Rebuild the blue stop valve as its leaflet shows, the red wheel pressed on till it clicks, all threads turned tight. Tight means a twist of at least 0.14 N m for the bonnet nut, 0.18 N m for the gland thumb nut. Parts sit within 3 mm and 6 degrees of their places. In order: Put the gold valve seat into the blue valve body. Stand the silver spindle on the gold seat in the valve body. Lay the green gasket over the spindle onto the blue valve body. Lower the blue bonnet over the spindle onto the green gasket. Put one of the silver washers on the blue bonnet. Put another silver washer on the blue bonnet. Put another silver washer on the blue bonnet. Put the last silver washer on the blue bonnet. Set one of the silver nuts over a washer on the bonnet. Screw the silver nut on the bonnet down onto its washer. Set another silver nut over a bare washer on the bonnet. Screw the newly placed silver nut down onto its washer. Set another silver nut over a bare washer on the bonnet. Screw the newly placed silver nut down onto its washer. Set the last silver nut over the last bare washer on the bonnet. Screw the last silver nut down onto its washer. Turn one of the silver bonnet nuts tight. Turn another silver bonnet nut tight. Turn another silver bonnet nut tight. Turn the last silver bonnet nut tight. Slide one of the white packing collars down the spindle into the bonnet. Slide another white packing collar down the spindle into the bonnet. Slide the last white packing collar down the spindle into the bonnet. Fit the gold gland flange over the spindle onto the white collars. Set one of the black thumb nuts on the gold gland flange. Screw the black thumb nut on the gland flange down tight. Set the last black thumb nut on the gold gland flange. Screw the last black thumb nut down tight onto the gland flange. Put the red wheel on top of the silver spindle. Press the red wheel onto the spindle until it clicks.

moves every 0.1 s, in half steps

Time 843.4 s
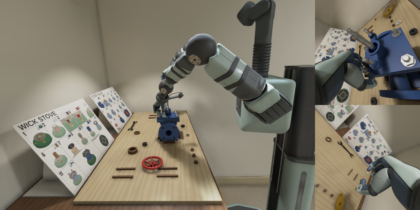C514 R516526537500600500401500512016t514520591i514559592m505537562r492534555e607487533 L499565461500600500544500410012t514478591i514442591m505464562r492466555e533487378

L455500495
L458502470
L482500458
L520500471
L549496502
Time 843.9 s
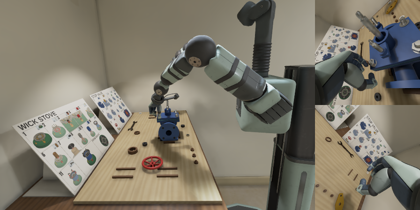C514 R515527537500600500401500512016t514520591i514559592m505537562r492534555e607487533 L494566456500600500544500410012t514478591i514443591m505464562r492466555e533488375

L545496527e502498518
L526500543
L489500523
L457500496
L456500474
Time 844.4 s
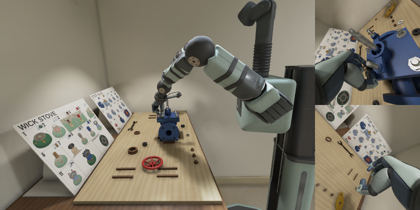C514 R517526538500600500401500512016t514520591i514559592m505537562r492534555e607487533 L496565462500600500544500410014t517480591i514443591m505464562r492466555e532489379

L475500471
L504502484
L524498505
L525496512
hold
